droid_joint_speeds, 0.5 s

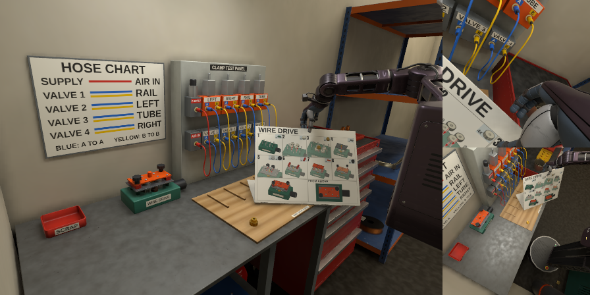R joints 126 55 -127 94 73 -68 73, 563 -337 283, 0 0 -100, 84 -54 0, 40, tips 12 13 105, 20 65 105, 6 66 106, -8 34 55, -18 33 48. Torso joints 728. Base. Camera -8 542 497, 75 -59 -30, -60 -80 4

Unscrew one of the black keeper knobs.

[0.25, 0.05, 0.05, 0.34, 0.08, -0.30, 0.16, 0.50, 0.000, 0.000, 0.000, 0.000, 0.000, 0.000, 0.000, 0.000, 0.000, 0.000, 0.000, 0.000, 0.001, 0.000, 0.003, -0.002, 0.000, 0.000, 0.000]
